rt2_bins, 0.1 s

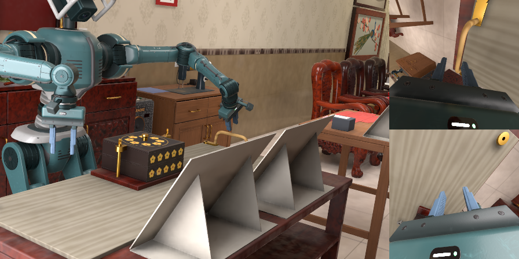R 429 -378 1005, 1 0 -100, -76 -65 -1, 41. L 451 540 965, -16 57 -81, -14 -82 -55, 36. Base. Camera 1483 -1350 1406, -53 82 -22, 83 56 9

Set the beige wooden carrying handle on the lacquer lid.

0 128 128 128 128 128 128 160 128 128 125 128 128 128 172 128 128 128
